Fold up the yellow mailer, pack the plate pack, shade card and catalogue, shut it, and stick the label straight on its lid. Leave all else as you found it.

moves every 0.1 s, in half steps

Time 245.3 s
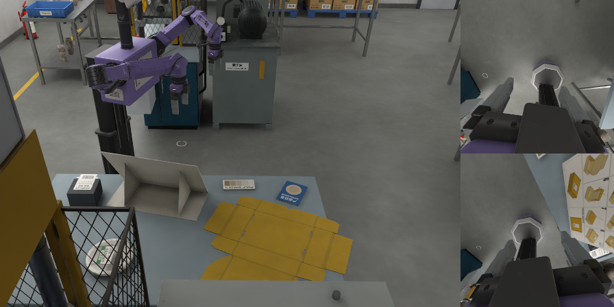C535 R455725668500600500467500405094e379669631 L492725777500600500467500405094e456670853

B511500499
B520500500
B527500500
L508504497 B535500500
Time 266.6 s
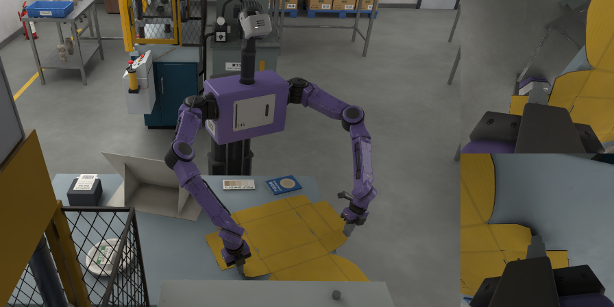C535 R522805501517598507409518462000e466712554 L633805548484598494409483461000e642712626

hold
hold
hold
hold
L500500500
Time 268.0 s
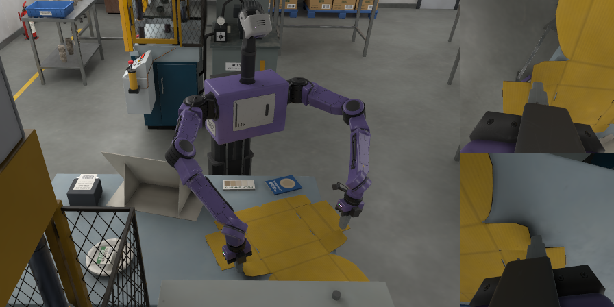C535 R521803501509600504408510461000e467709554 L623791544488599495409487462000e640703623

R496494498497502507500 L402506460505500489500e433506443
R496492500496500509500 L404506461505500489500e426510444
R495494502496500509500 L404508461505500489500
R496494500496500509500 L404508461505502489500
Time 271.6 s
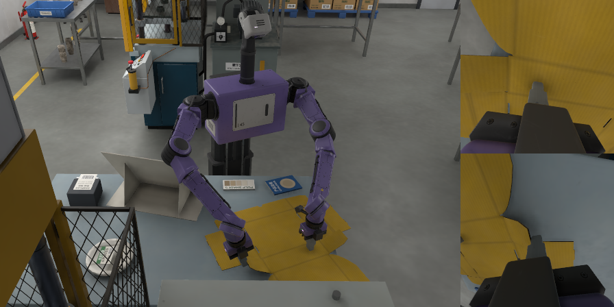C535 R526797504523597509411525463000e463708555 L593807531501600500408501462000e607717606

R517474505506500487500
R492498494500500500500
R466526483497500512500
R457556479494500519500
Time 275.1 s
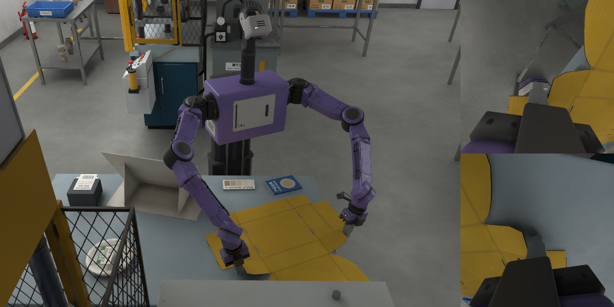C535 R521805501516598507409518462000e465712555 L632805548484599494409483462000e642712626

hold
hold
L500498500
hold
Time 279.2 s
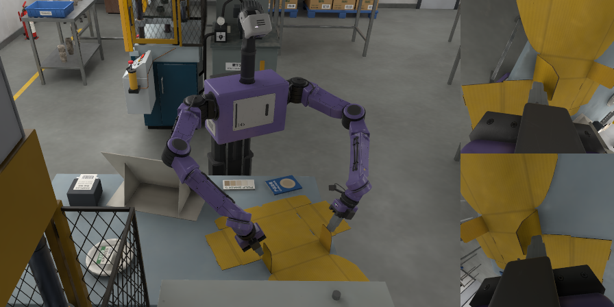C535 R541789509539591516416542465000e463709555 L612789539461591484416458465000e642710626

hold
hold
hold
hold
R499500502
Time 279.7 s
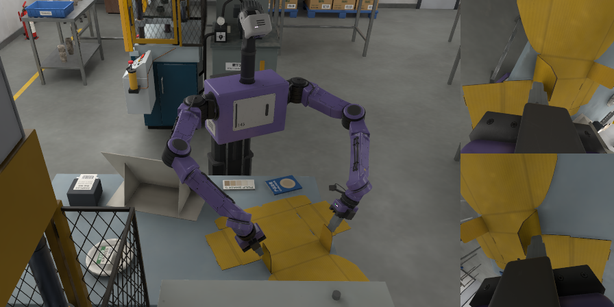C535 R541789509539591516416542465000e463709555 L612789539461591484416458465000e642710626

R498498504
hold
hold
hold
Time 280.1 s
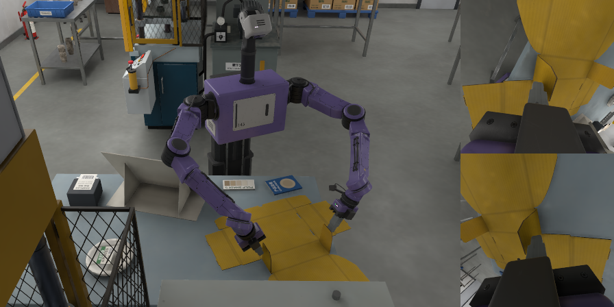C535 R541789509539591516416542465000e463709555 L612789539461591484416458465000e642710626

R465488500499500502500 L525486524501500498500
R432478506498500506500 L545476552502500494500
R413482539495500511500 L536482588506500487500
R418496578492500518500e411468529 L505496613508500482500e550462572
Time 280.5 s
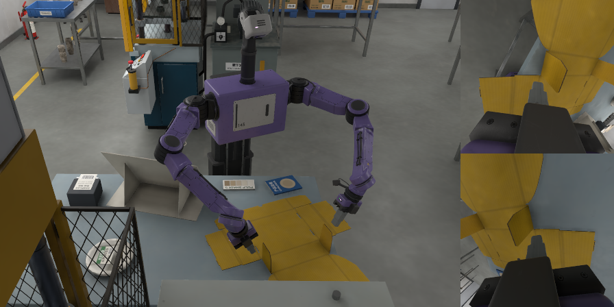C535 R531786511536592515415539465000e454705557 L618786547464592486415462464000e648705633

R421510601490500522500 L484510628510500478500
R424514606492500523500 L479514630510500478500
R425516607492500523500 L479514628511502479500
R425516607492500525500e432490542 L479514628511502479500e522472555
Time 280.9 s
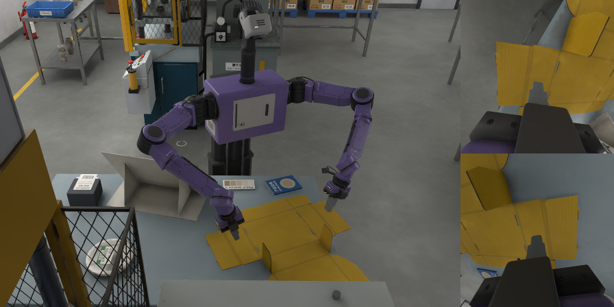C535 R517788530523597509410525463000e439700563 L614788570477597491411475463000e655698645

R425516607492500525500 L479514630512502477500e520480554
R425514607492500525500 L478514632510500476500e514484548
R425514607492500525500 L479514630510500476500e512484542
R428518602492500523500 L479516624510500478500e510492537
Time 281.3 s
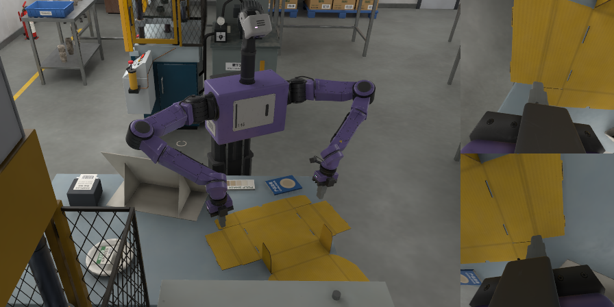C535 R504791549509600503408509462000e427700572 L611791594492600496408491462000e658695655

R443530576495500517500 L486530594510500482500
R463548550497500512500 L491546561507500488500
R484564521 L497562527
R495568507 L499568508
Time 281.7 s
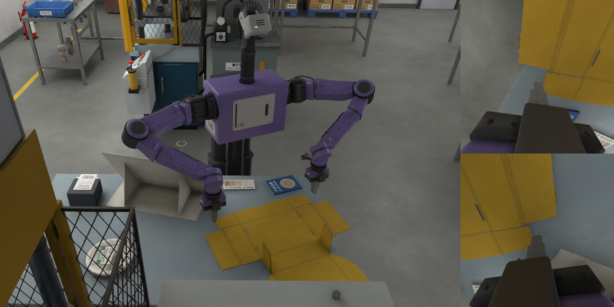C535 R496798560501600500407501462000e424703575 L608798607500600501408500462000e658696655

R500548500 L502548501
hold
L499502502
hold
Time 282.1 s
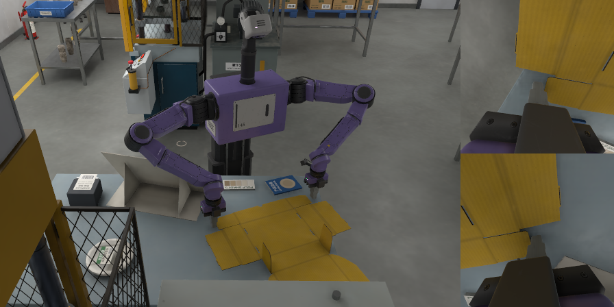C535 R496805560500600500407500462000e426704573 L609804607500600501408501462000e658699652

hold
hold
hold
R501500498
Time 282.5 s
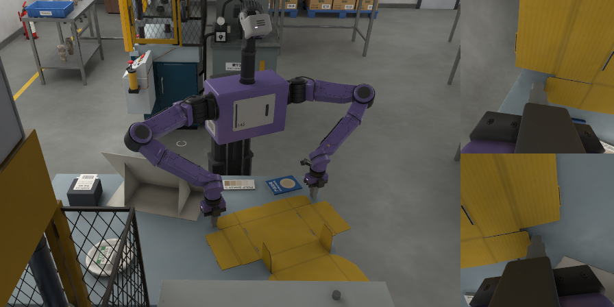C535 R496805560500600500407500462000e426704573 L609804607500600501408501462000e658699652

hold
hold
hold
R500510500 L498514499
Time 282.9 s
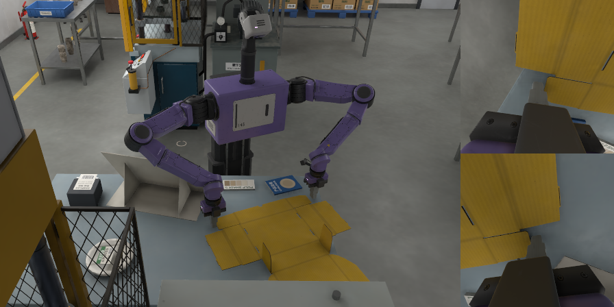C535 R496805560500600500407501462000e426704572 L609804607500600501408501462000e658699652

R501520503 L496524498e498518490
R507518505 L490524498
R512510507 L485512494
R518502508 L482502492
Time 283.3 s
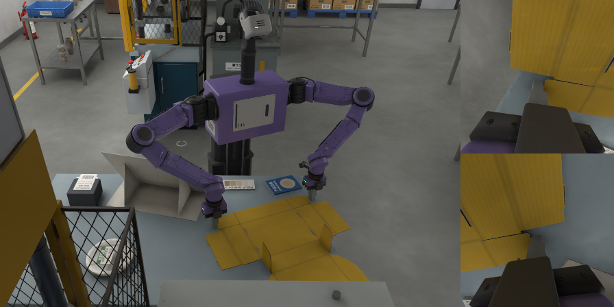C535 R497807561500600500407500462000e428705571 L607807606500600501408501462000e657701650

R518500508 L480502491
R515498505 L483500493
hold
R513496506 L485498494
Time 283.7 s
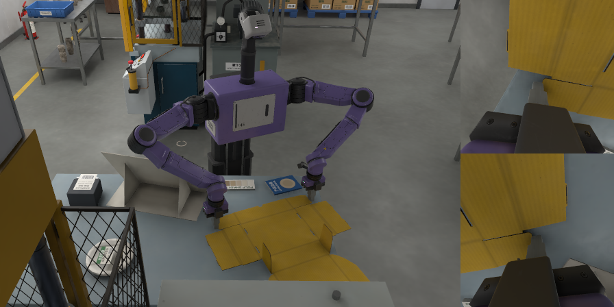C535 R498807561498600499407498462000e430704569 L606807606503600502408503462000e656701647

R515492506 L487494494
R514488508 L487490494
R514484508 L486484496497502507500
R514478508505500483500 L485478495493502517500
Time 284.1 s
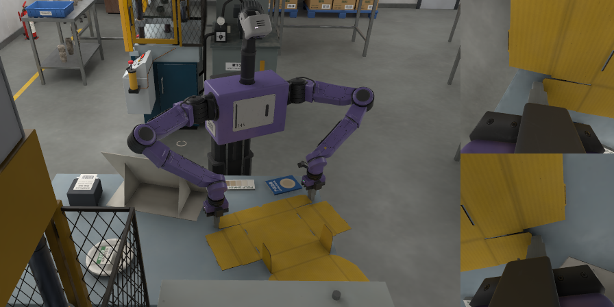C535 R498806561498600499407498462000e430704569 L606806606502600502407503462000e656700647

R516472509509500473500 L483472495488500528500
R518466508513500464500 L479466493485500535500
R519462511513500464500 L479462493485500535500
R523460512513500469500 L473460491487500531500
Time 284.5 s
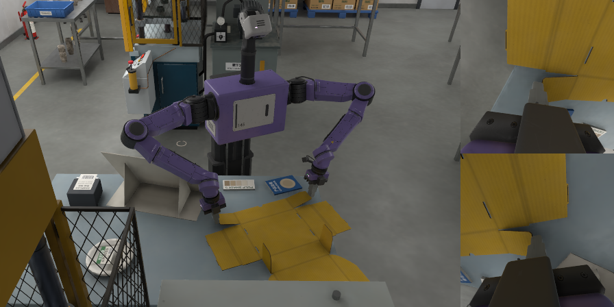C535 R499799561516599506409517463000e421704578 L605800605485599494409484463000e660699659

R527462514512500472500 L470462489488500528500
R529466513510500478500 L468466488490500522500
R526476511507500483500 L474474491495500517500
R500500500502500496500 L498498499500500504500e502510512
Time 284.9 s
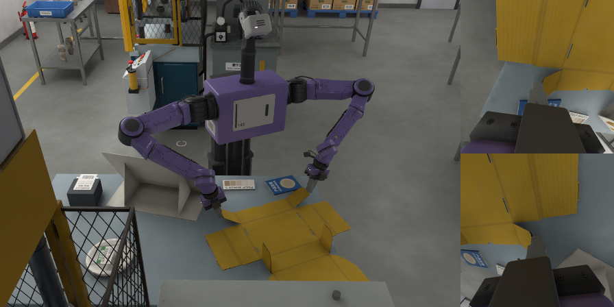C535 R503793563527596511411529464000e417704583 L601793604474596490411472464000e661699666

R472530490497500507500 L526528511503500493500e501512507
R461560485493500517500 L537560516506500485500e498516484
R466570488492500518500 L533570514508500482500e496514463
R481554494494500513500 L519554511
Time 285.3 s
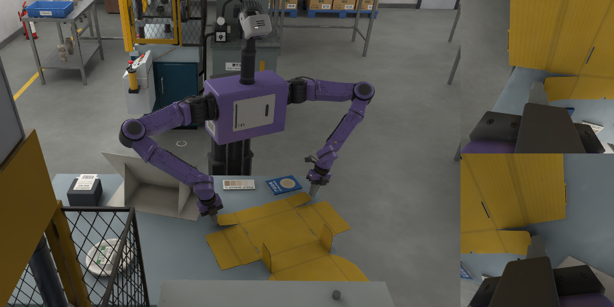C535 R497803561518598507409519463000e419705581 L607803606483598494409482463000e661701664

hold
R498504499
hold
hold
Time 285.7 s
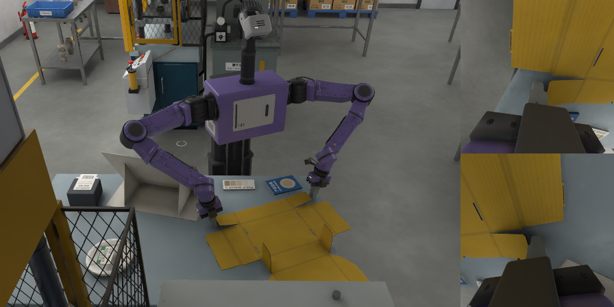C535 R496805561517598506409518463000e420705579 L608805607484598494409483463000e661702663

hold
hold
R503506499 L497506497
R506508501 L493510495
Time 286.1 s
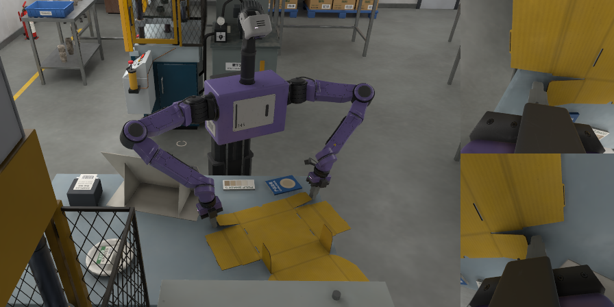C535 R497805560517598506409518463000e420705579 L607805606484598494409483463000e660702662

R511506505501500498500 L488508493
R515500506502500496500 L486500492498500504500
R517482507503500493500 L482482492497500507500
R520466509505500489500 L481464494494500513500
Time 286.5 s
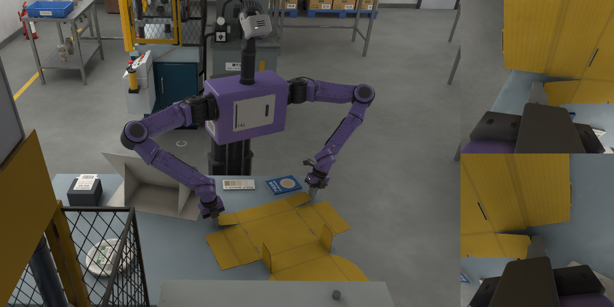C535 R499804561519598508409521463000e421705578 L605804605481598493409480463000e660703660

R524454510506500485500 L475452492494500515500
R531452513507500483500 L470452489493500517500
R536456513507500483500 L462456486493500517500
R543458516507500483500 L457460484493500517500
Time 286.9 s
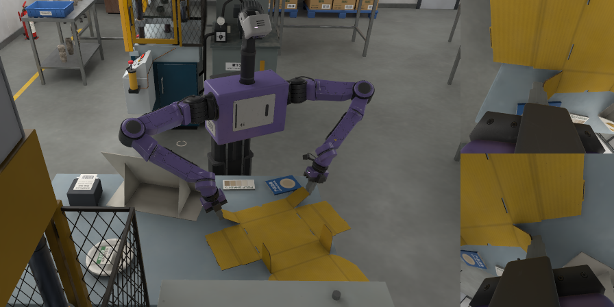C535 R504795564528595512412531464000e418704581 L599796603472595489412470464000e661701665

R549458519509500480500 L450458479492500518500
R558458523510500478500 L441458475490500522500
R576474531505500483500 L424474469e493502456
R591496537e559492434 L408496465
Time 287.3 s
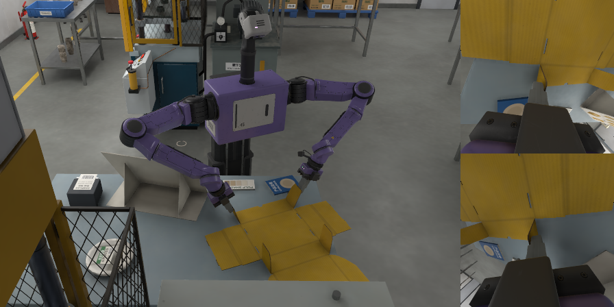C535 R516789568539591516416542466000e420703579 L588790598462591485416459465000e660700662

R596520539e583498418 L404520461
R592538535 L410540461501500503500
R576550531 L427550468
R561556526 L440556476499500502500
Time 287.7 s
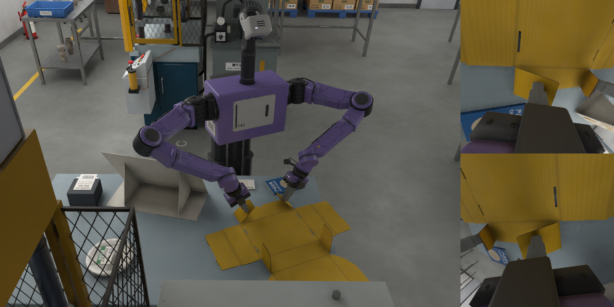C535 R532796575539591516416542466000e436703565 L572797592461591486416459465000e654703642

R542552518e555530469 L459552484
R528544512 L472544490
R515528506 L485528494
hold
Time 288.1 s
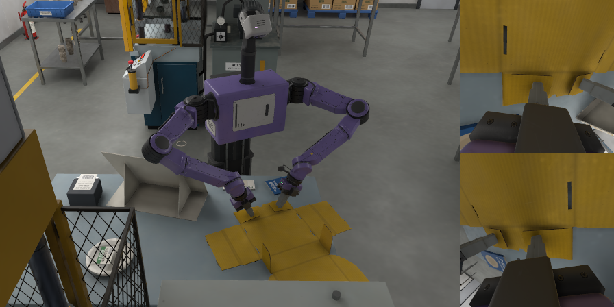C535 R537803577539591516416542466000e445708560 L567804590461591485416458465000e649708634

hold
hold
hold
R496496498 L504498502
R487476494 L513476506
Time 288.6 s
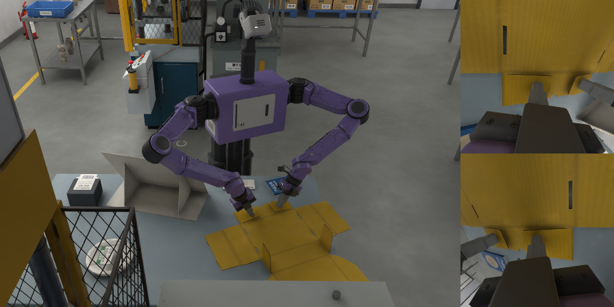C535 R537803577539591516416543466000e445708560 L567804590461591485416458465000e649708634

R471454487 L529454513e525468537
R449438478 L552436520e539462565
R428434471 L572434531
R412446466 L587446535
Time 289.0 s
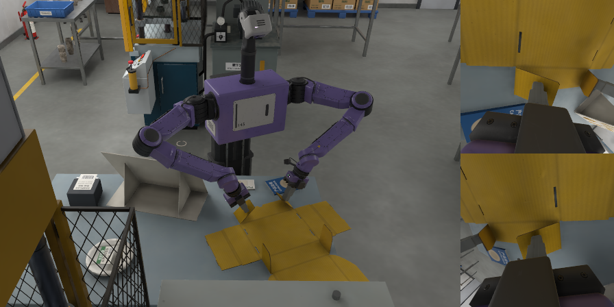C535 R529794573540591516416543466000e433703567 L576794593461591485416458465000e655702645

R408462465e406504581 L591462537
R436480477 L562480527
R468492488 L531492513
hold
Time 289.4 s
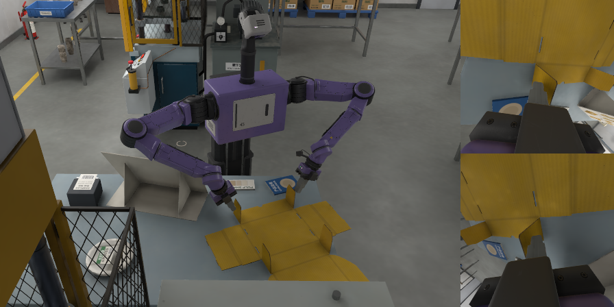C535 R516788569540590516416543466000e421703578 L587789598461591484416458465000e660699661

hold
hold
hold
R468488478498500504500 L538488508502500496500
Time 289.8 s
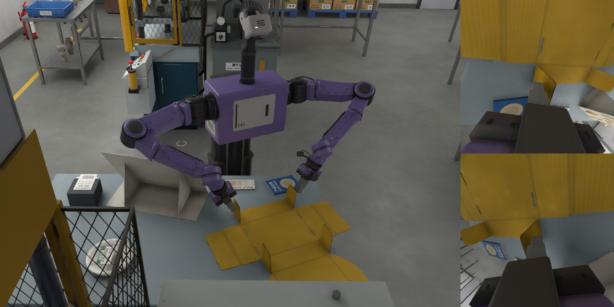C535 R516789568539591516416543466000e421703578 L588789598461591485416458465000e660699661

R438480452497500507500 L577480507503500493500
R428490419493502517500 L608490492507500483500e505496544
R437510399491500526500 L615510471511500474500
R446526383488500534500 L620526454514502467500
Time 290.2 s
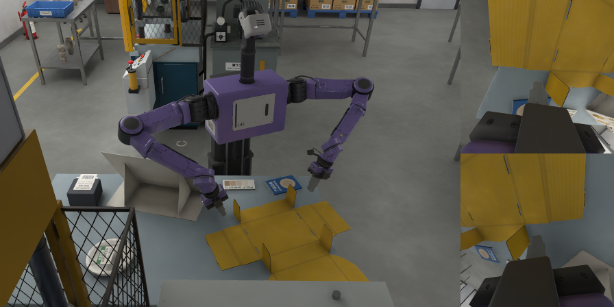C535 R505787557531594512413534464000e418703582 L604787597469594488413467464000e661698667

R450530374487500536500 L622532444515502465500
R449530376485500535500 L621530446515500465500
R450530383486500533500e555490448 L617528450512500466500e485492439
R456534400487500529500e552500455 L601532459511500470500e485504443
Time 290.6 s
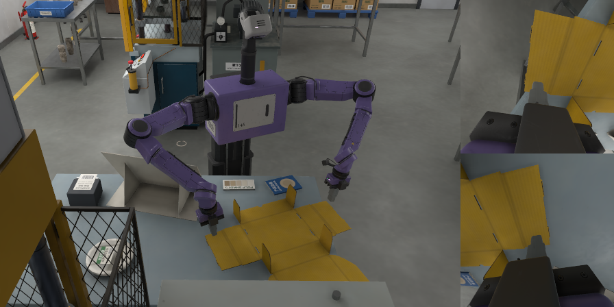C535 R496793534511599505408512462000e427700572 L626793587489599497408489462000e659696656

R466542422490500522500 L579542469508500477500
R481556453494500513500 L545556480504500486500
R492562479 L521562492
R497546497 L505546498
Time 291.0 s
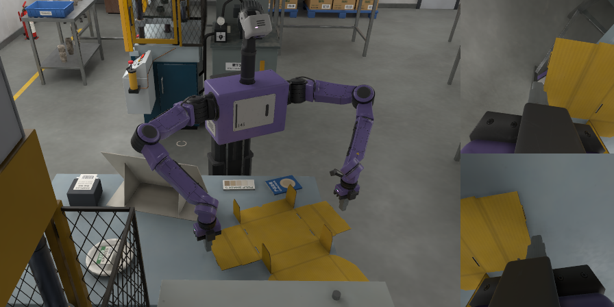C535 R492802523500600501407501462000e435701566 L636802583499600501407500462000e657699649

R499522502497500501500 L499522502
hold
hold
hold
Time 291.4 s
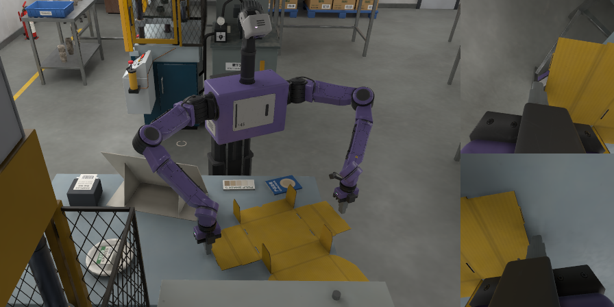C535 R491805524500600500407500462000e436702565 L636805583500600501407500462000e656700647

R503510499 L500512500
R506518502 L497520501
R511518505 L490520498
R515510506 L485510495
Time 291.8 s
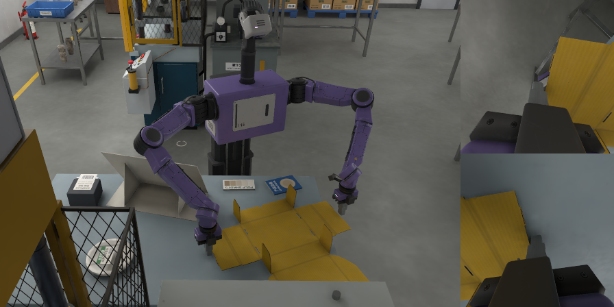C535 R492807524500600500407500462000e437703564 L636808583500600501407500462000e656701646

R517502507 L483504495
R515500506 L486500496
R509498504 L491498496
R507496503 L493496497500500500500
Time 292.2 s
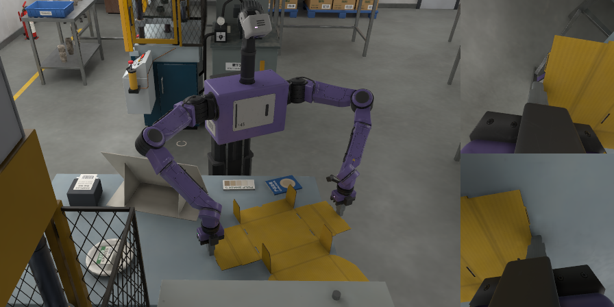C535 R494807525499600500407499462000e439703563 L634808583500600501407501462000e655701644

R507494503 L493494497
R507492503 L493492497
R507488503 L493486497e503498508
R507482503502500496500 L491476496498500504500e505494513
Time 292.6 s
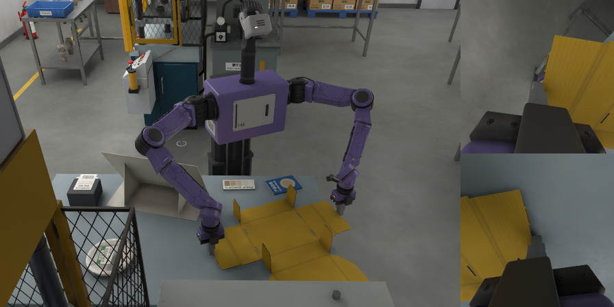C535 R494806525499600500407499462000e439702563 L634807583501600501407502462000e655700644

R509472504505500489500 L489466495495500511500e510494526
R513464506509500480500 L485460494491500520500
R518458508513500471500 L481458494489500530500
R524456510513500464500 L475456492487500536500
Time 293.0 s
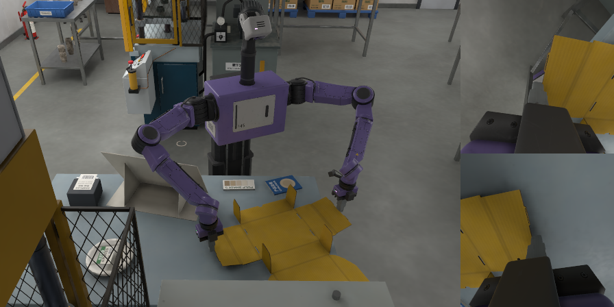C535 R495801525508600504408509462000e434702566 L633801582492600497408492462000e657700650

R531454513515500461500 L470456489484500537500
R535458515515500461500 L465458485484500537500
R539462515515500465500 L461464483485500535500
R541472516513500471500 L460470483487500531500
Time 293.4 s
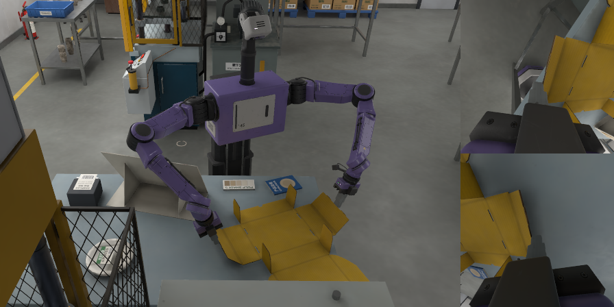C535 R500793527530595512412532464000e428703571 L628793580471595489412469464000e659701658

R541482516509500480500 L460482483490500522500
R541490516506500487500 L460490483494500513500
R543498516 L456498481
R545504517502500496500 L456502481e495504476
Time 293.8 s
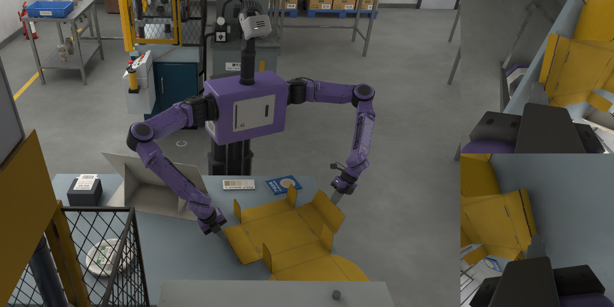C535 R507789530539591516416542466000e429703570 L621790577462591485416459465000e659701657

R537510516e514502487 L465504485
R523504508500500500500 L481502489
R494502498498500506500 L506500502502500496500
R468498488495500511500 L531498513505500489500
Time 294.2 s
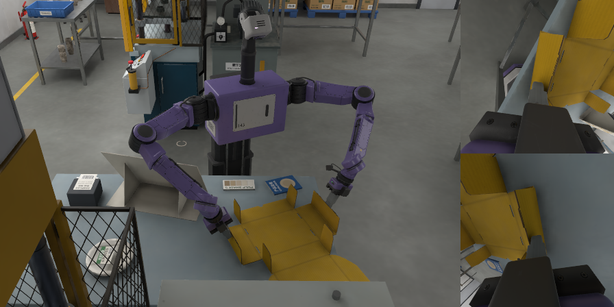C535 R511791532538591516416541466000e431703569 L617791575462591485416459465000e659702655

R439506476491500520500 L560506524509500480500
R422514469488500528500 L578512531512500472500
R420512468486500533500 L580510532514500467500
R432502471485500535500 L569502528515500465500e499478502
